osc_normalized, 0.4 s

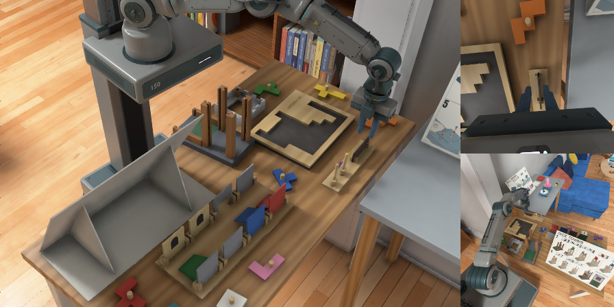R 722 246 77, 0 -1 -100, 99 16 0, 24. Base. Camera 1247 -794 1079, -51 49 -71, 69 72 1

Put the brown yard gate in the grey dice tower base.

[0.003, 0.005, -0.007, -0.003, -0.002, -0.007, 0.57, 0.000, 0.000, 0.000]
